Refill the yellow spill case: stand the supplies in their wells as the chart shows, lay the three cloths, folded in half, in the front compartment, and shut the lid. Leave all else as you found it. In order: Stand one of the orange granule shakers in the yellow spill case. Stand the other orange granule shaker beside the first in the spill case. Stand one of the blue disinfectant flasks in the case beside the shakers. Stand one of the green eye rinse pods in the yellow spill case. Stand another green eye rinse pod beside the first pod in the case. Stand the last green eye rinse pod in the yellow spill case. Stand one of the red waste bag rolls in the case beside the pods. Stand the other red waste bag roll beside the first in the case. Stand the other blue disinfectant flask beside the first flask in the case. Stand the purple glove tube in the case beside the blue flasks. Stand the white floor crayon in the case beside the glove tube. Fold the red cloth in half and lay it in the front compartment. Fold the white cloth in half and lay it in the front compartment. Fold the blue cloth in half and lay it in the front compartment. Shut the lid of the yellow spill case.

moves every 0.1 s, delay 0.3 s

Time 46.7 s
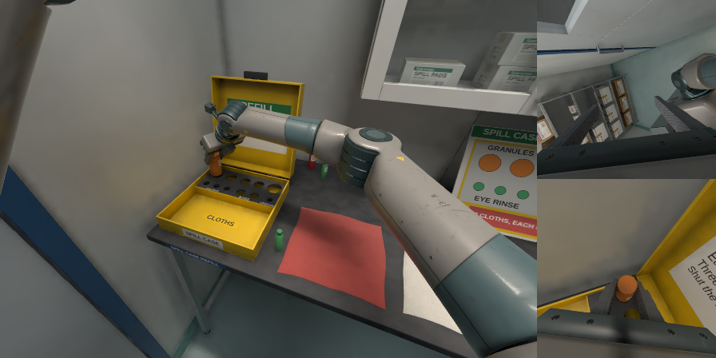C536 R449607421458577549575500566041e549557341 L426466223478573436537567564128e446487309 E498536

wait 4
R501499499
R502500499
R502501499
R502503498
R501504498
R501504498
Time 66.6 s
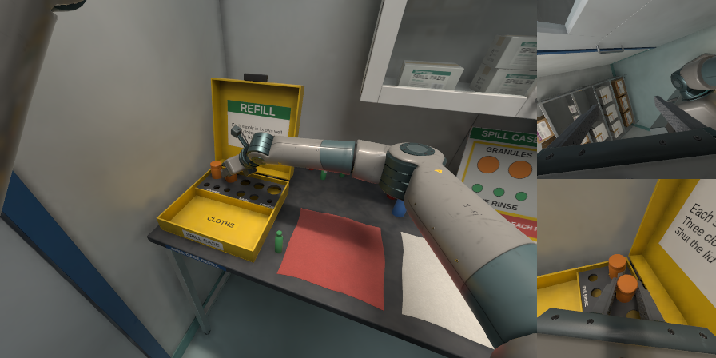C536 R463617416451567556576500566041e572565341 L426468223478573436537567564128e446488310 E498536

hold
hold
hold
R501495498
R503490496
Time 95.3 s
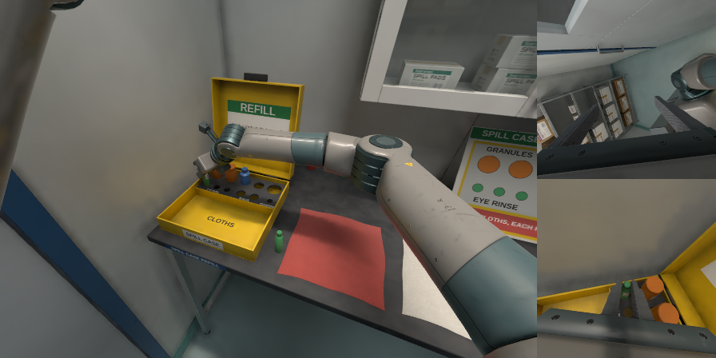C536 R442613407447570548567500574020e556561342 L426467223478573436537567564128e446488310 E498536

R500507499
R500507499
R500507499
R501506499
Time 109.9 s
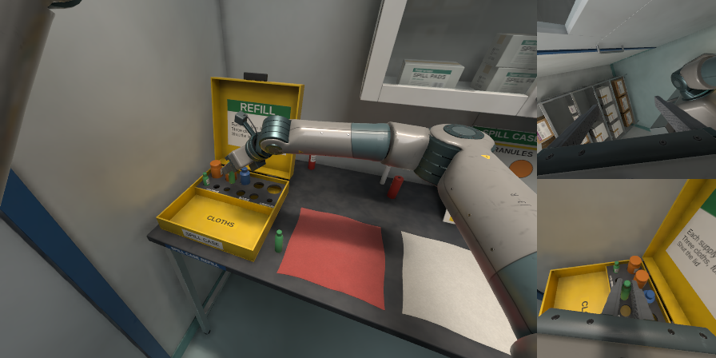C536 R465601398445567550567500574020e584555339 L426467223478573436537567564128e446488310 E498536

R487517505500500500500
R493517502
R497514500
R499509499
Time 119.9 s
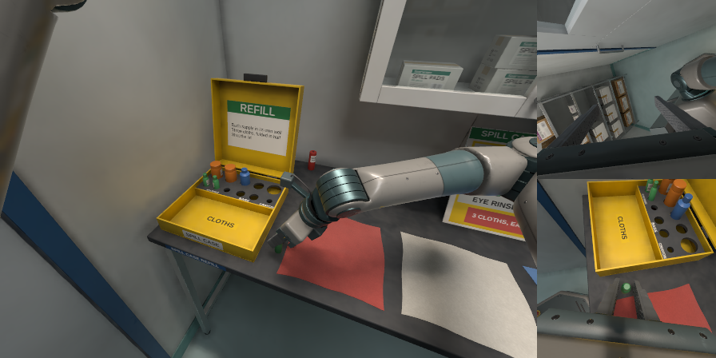C536 R505621344461586532564500577031e615555326 L426468223478573436537567564128e446489311 E498536

R499499499500500500496
hold
R500499499500500500496
hold
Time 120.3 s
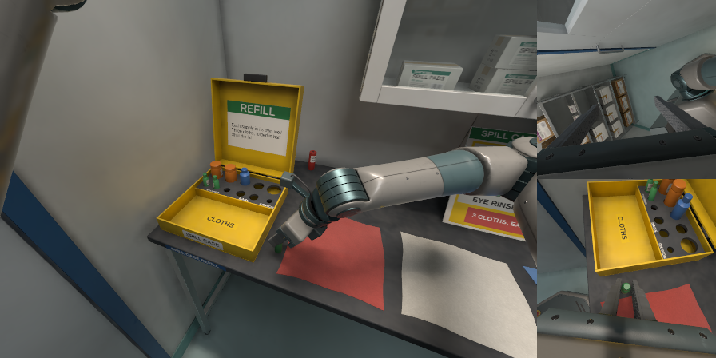C536 R505621344461586532564500577020e615555326 L426468223478573436537567564128e446489311 E498536

hold
R500495499
R500490499
R500483499
R500477498
R500469499501500499500
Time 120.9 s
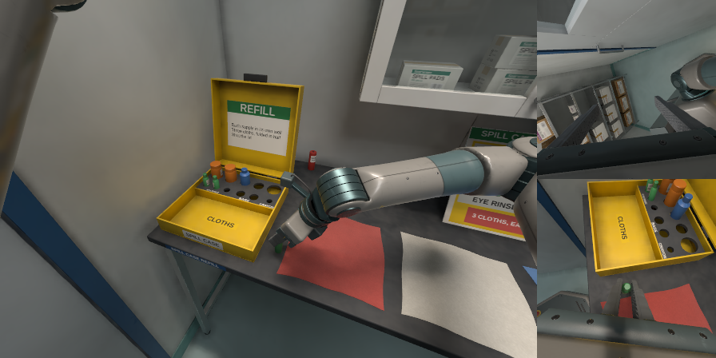C536 R505621344461586532564500577020e615554326 L426468223478573436537567564128e446489311 E498536

R499464500e498474498
R495462505e495472499
R490464512e492473501
R483472523
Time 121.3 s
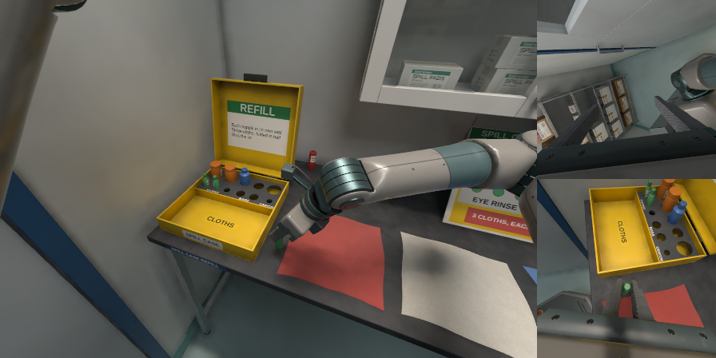C536 R505614344461586532564500577020e615549325 L426468223478573436537567564128e446489311 E498536

R476481532
R471489539
R469493543
R468494545
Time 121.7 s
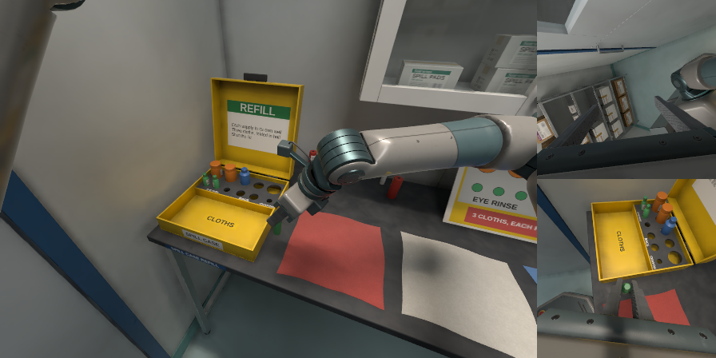C536 R503604347462586533564499577020e613542326 L426467223478573436537567564128e446488311 E498536

R468495546
R467496545e463501515
R467497545501501500500
R467498545
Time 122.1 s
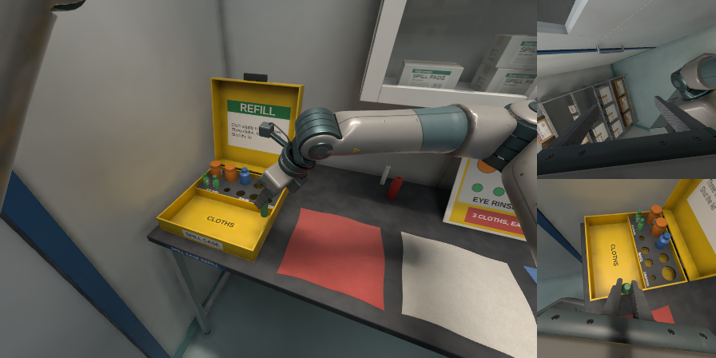C536 R494601360462587532564500577020e604542330 L426467223478573436537567564128e446488311 E498536

R467499545501502500500
R466501545501502501500
R466502544501503501500
R465503542
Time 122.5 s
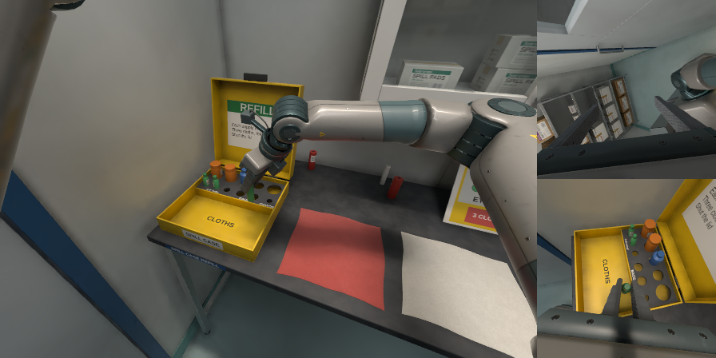C536 R482601376462587532564500576020e589542336 L426467223478573436537567564128e446488310 E498536

R464505539
R467509533
R472513525501501500500
R480517517
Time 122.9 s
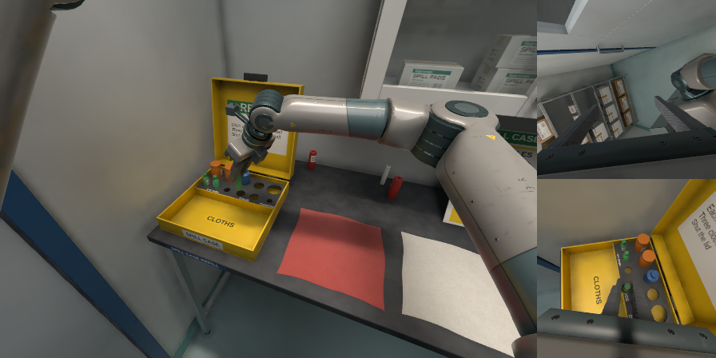C536 R472601390463587533566500575020e575545339 L426467223478573436537567564128e446488310 E498536

R488519509
R494518504
R497515501
R499510500
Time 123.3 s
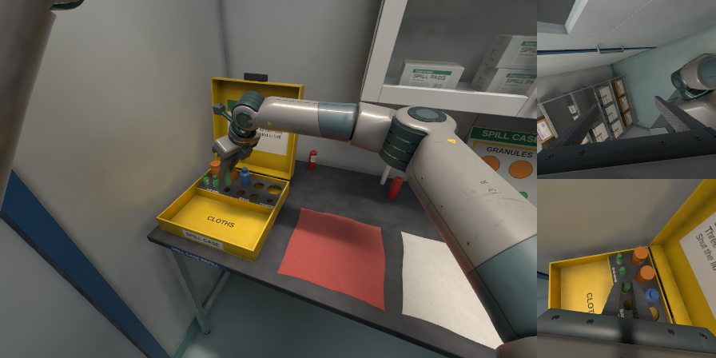C536 R463606398463587533567500574020e565549341 L426467223478573436537567564128e446488310 E498536

hold
hold
hold
hold
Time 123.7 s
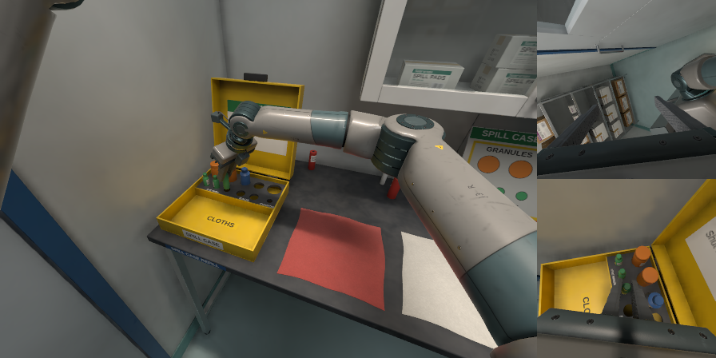C536 R462610399463587534567500574020e565551341 L426467223478573436537567564128e446488310 E498536

hold
hold
R501499499
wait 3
R500500499
R500501499
R500502500
R501503499
R501504499
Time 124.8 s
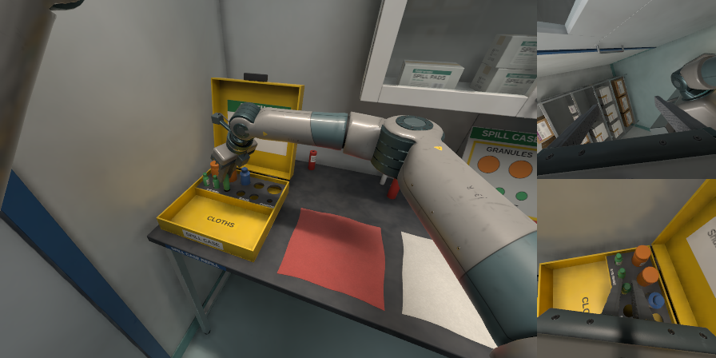C536 R462611399463587534567499574020e565551341 L426467223478573436537567564128e446488310 E498536

R501504499
R500504499
R500505499
R500506499
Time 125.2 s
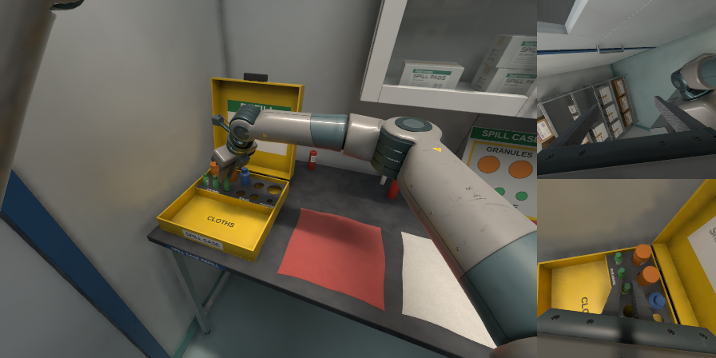C536 R462613399463587534567499574020e565552341 L426467223478573436537567564128e446488310 E498536

R500506499
R500507499
R501507499
R501507499
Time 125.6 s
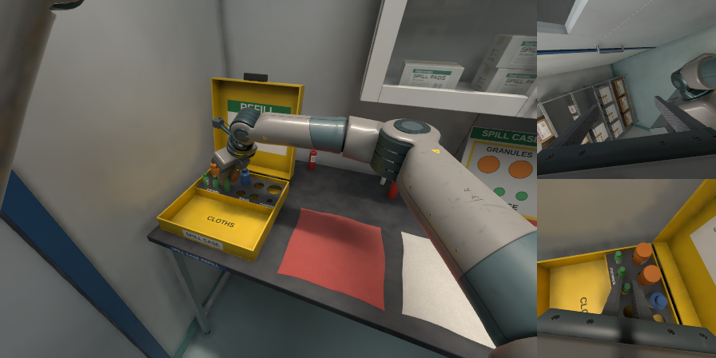C536 R462615399463587534567500574020e565553341 L426467223478573436537567564128e446488310 E498536

R501506499e499502500
R500506499
R500506499
R500505499
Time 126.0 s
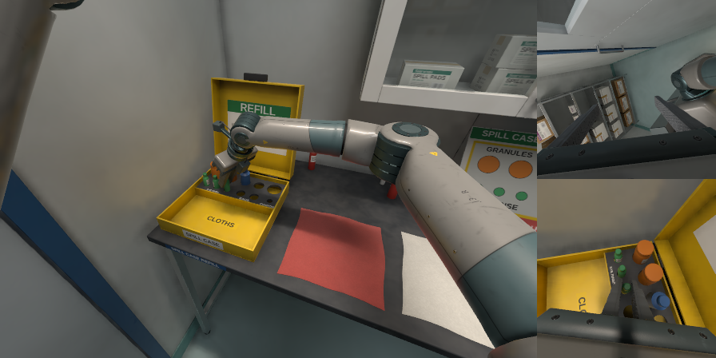C536 R462617399463587534567499574020e565555341 L426467223478573436537567564128e446488310 E498536

R500504499
R501503499
R501503499
hold
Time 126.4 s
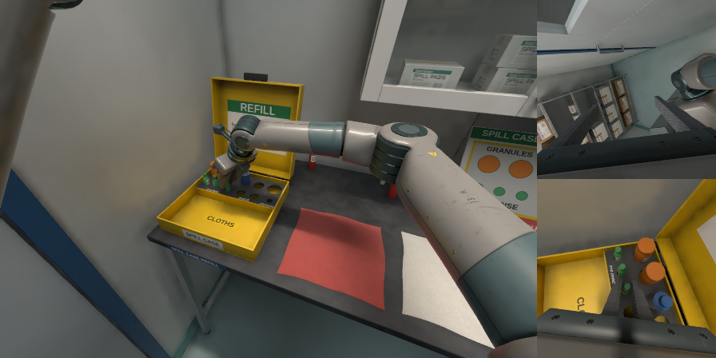C536 R462619399463587534567499574020e564555341 L426467223478573436537567564128e446488310 E498536

R501502499
R500499499
hold
hold
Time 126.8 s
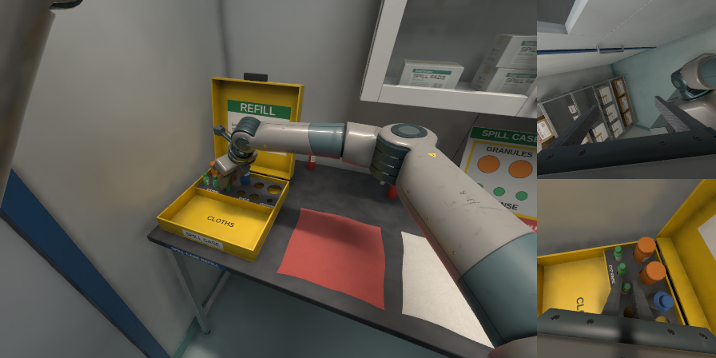C536 R462619400463586534567500574020e565555342 L426467223478574436537567564128e446488310 E498536

hold
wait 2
R501499499500500500510
R501499499500500500508
hold
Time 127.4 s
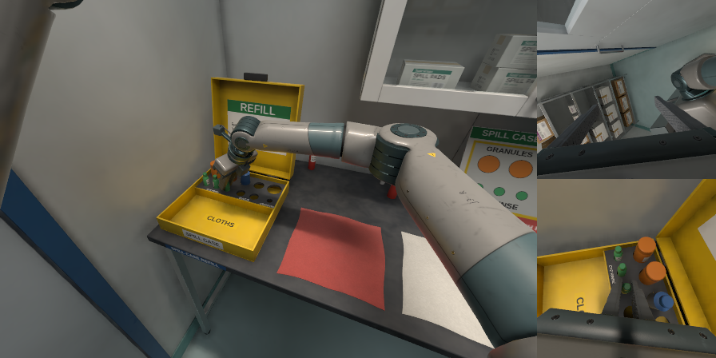C536 R462619399463587534567499574020e564555341 L426467223478573436537567564128e446488310 E498536

hold
hold
hold
R501495498
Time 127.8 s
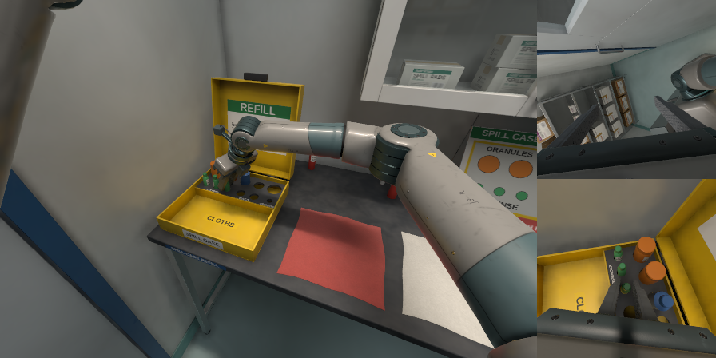C536 R462619399463587534567500574028e565555341 L426467223478573436537567564128e446488310 E498536

R502490497
R504483496
R505477494
R509472493
R513469491501500501505
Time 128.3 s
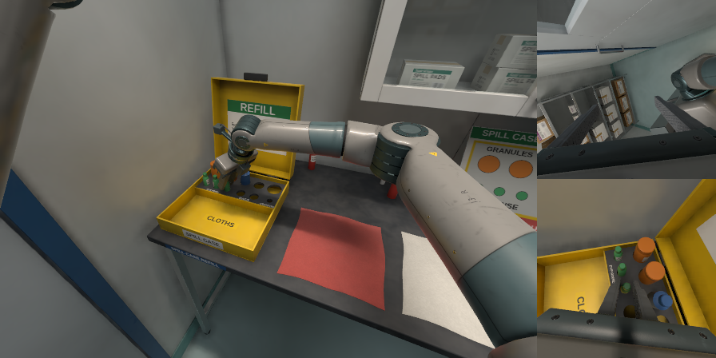C536 R463618399463587534567499574028e565555341 L426467223478573436537567564128e446488310 E498536

R523471489502501502500
R532474486502502503509
R543480483503503504500
R550484481504504504505
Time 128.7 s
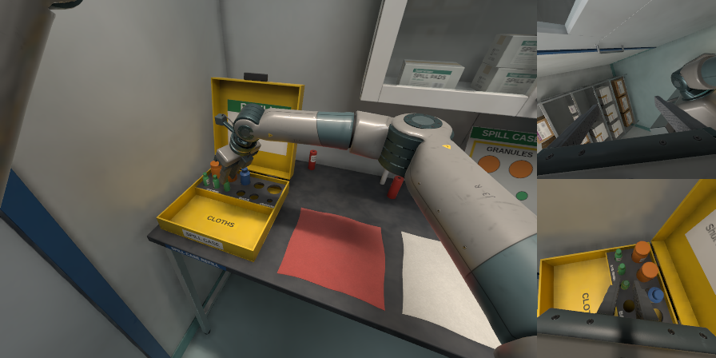C536 R466609397463586535567499574033e570549341 L426467223478573436537567564128e446488310 E498536

R554488480504504505500
R555490480504504505504e563499481
R556492482504505505500
R556495484505506505500
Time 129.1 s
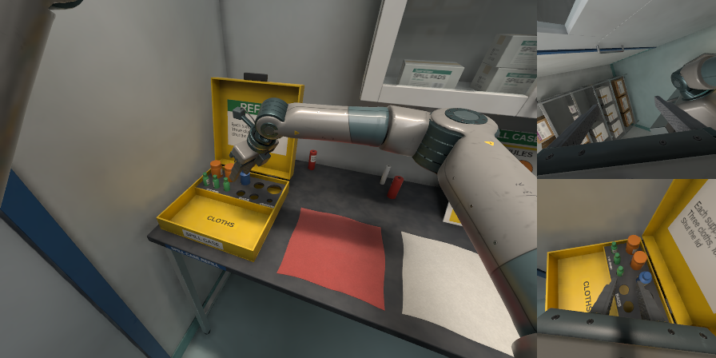C536 R480603392460583540570499571043e588547337 L426467223478573436537567564128e446488310 E498536

R557498489505508504500
R558502493505509504500
R560504496505510504500e551511471
R560506498505511504500
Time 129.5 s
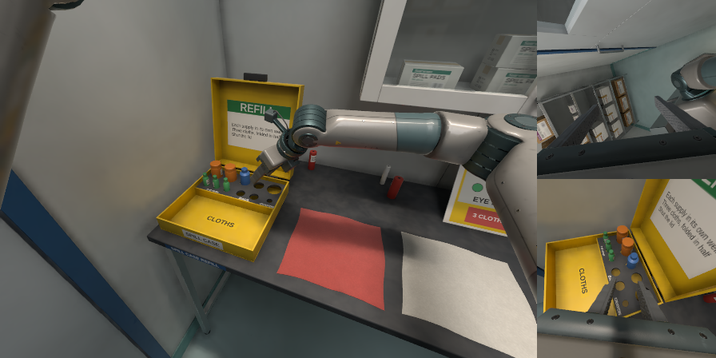C536 R498601387458578547574500567047e607548330 L426467223478573436537567564128e446488310 E498536

R561506499505511503500
R560506499505511503500
R560506499505511503500e543515465
R558506501505511504500e540513464
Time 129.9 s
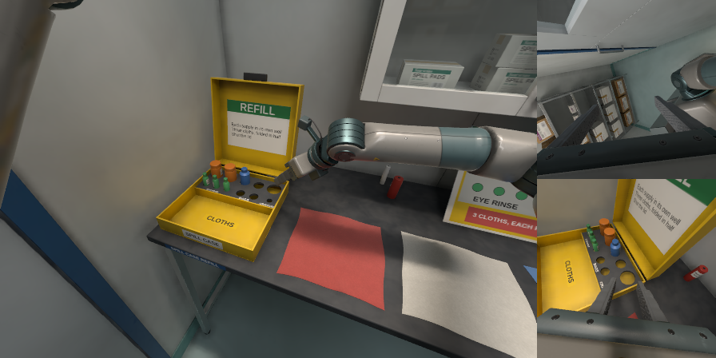C536 R517603386461573556582500558047e623552320 L426467223478573436537567564128e446488310 E498536

R553507509505511503500
R547510518504512502500
R538512531504512502500
R530514541503512501500
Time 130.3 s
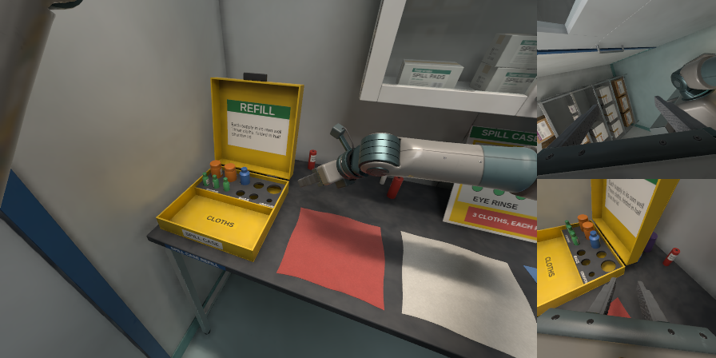C536 R535605387465569564588500548047e636556309 L426466223478573436537567564128e446488310 E498536

R525515549503512501500e490512510
R521515553502512500500e486509515
R518515554502511500500e482508518
R514513555502509500500
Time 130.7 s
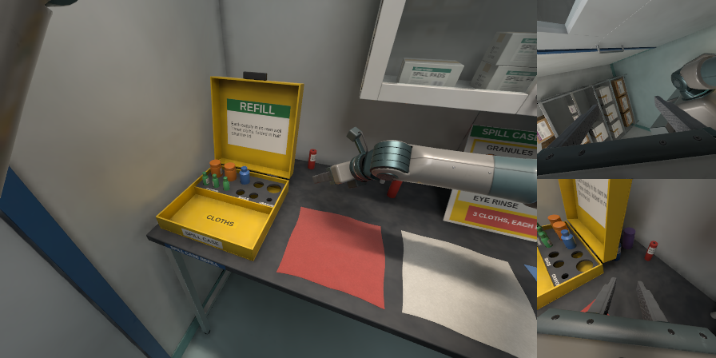C536 R545608396471566569593500538047e638559307 L426466223478573436537567564128e445488310 E498536

R506510556502507500500
R498507556
R491505556e464504529
R487503555e460502530
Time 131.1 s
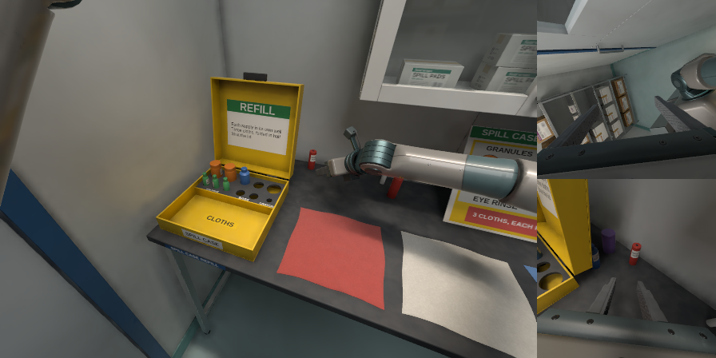C536 R551614416480565574596500526047e631563314 L426467223478573436537567564128e446488310 E498536

R487502551e461500528
R487502545
R489502538
R490501532
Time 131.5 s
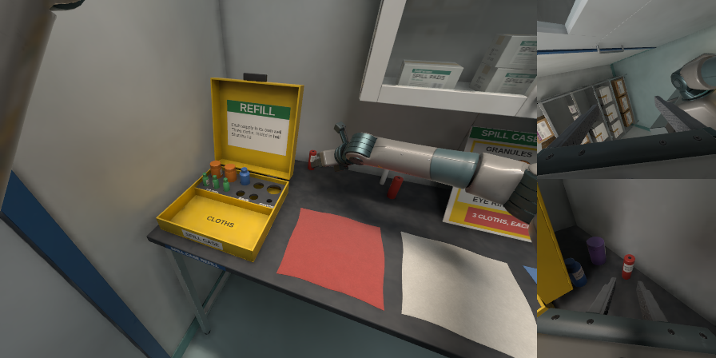C536 R549617433481565574597500525047e620565322 L426468223478573436537567564128e446489311 E498536

R492501525
R494501518
R496500511
hold
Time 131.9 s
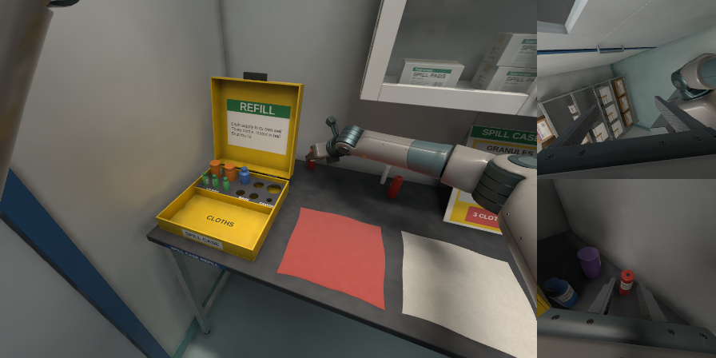C536 R546617443481564574597500525047e613564327 L426467223478573436537567564128e446488310 E498536

hold
hold
hold
hold
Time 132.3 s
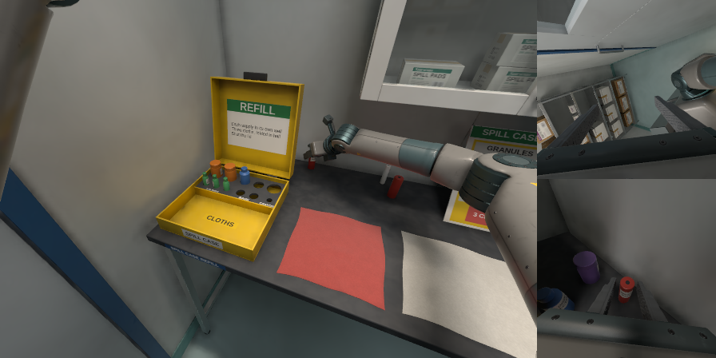C536 R545617447481564574597500525047e609565329 L426467223478573436537567564128e446488310 E498536

hold
R498499499
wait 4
R499498498500500500496
hold
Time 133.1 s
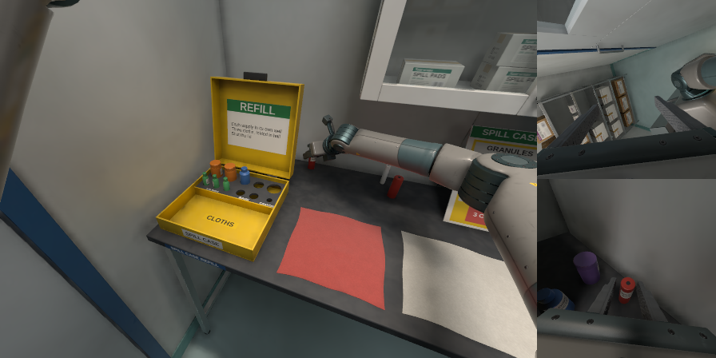C536 R545618448481564574597500525047e609565329 L426467223478573436537567564128e446488310 E498536

R500498499500500500496
R500498499
R500499499500500500496
hold
R499499499500500500496
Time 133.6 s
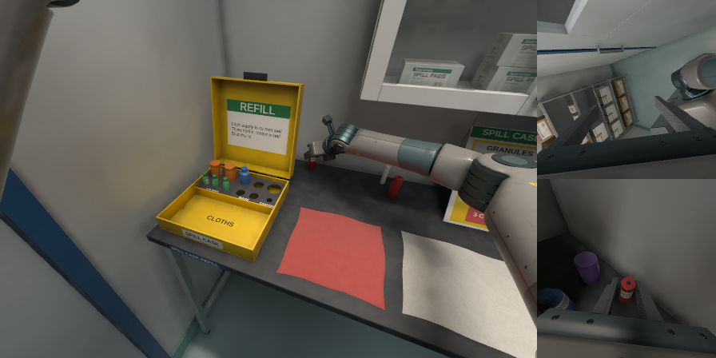C536 R545617447481564574597500525039e609565329 L426467223478573436537567564128e446488310 E498536

hold
R499499499500500500496
hold
R500498499500500500496
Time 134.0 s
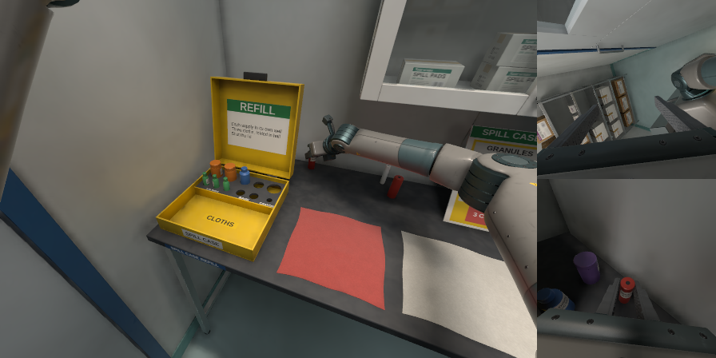C536 R545618447481564574597500525031e609565329 L426467223478573436537567564128e446488310 E498536

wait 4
R500496496
R500493492
R501488487
R502485482501500500500
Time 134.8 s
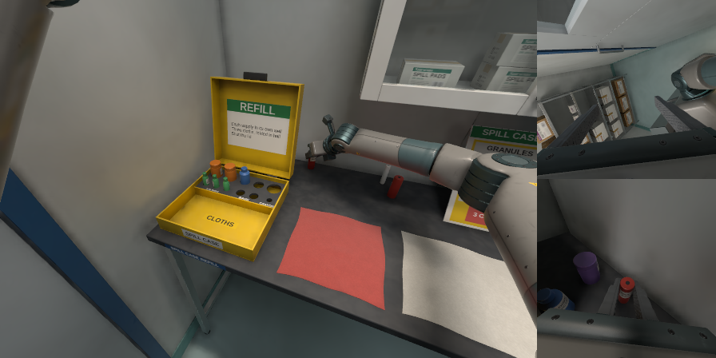C536 R545617447481564574597500525028e609565329 L426467223478573436537567564128e446488310 E498536

R502484475501499500500
R503486468501497500500e523493487
R502488459500495500500e529492482
R502491452500494500500e533493478
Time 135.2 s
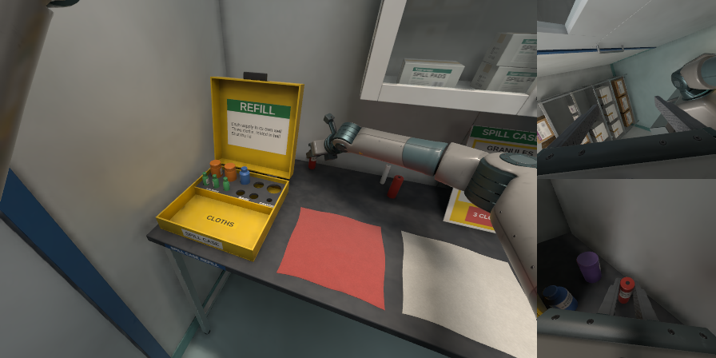C536 R545614444481564575597500525028e613563327 L426467223478573436537567564128e446488310 E498536

R501493446499493500500
R501494444499493500500
R500494443499492500500
R499494444500492500500e530498474
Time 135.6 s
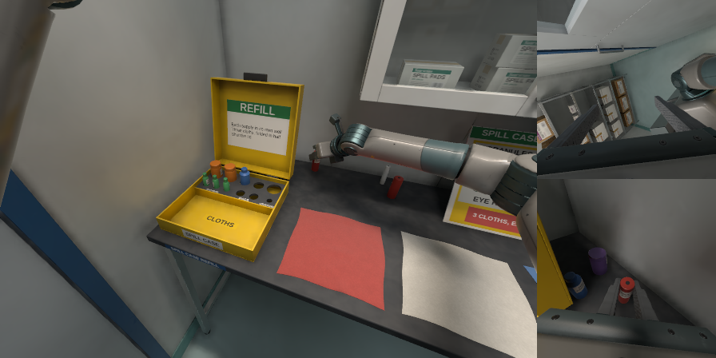C536 R546611432478563574596500529028e623562321 L426467223478573436537567564128e446488310 E498536

R495493445500492500500e527495476
R489490448500491500500
R480487451499490500500
R471485454499489500500
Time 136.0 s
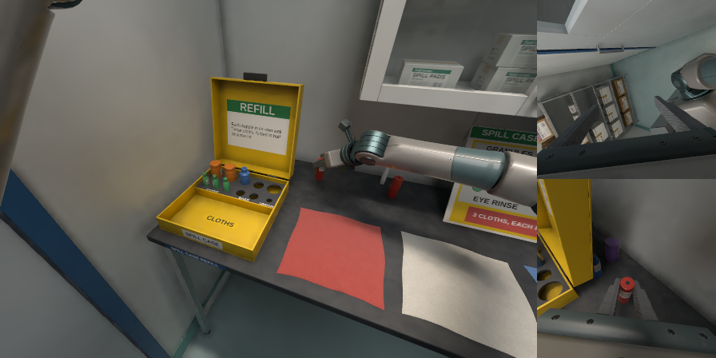C536 R547610414472563572593500536028e633561312 L426467223478573436537567564128e446488310 E498536

R466483457499489500500
R463482458500489500500
R462481459500489500500e497489503
R461481460500489500500
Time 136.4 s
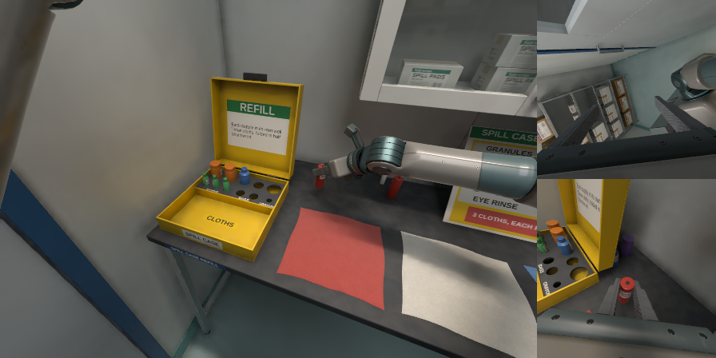C536 R542607401466564569590500545028e636559309 L426467223478573436537567564128e445488310 E498536

R460483465500490500500
R457485471500490500500
R454490483500492500500
R450494495500493500500e468495528
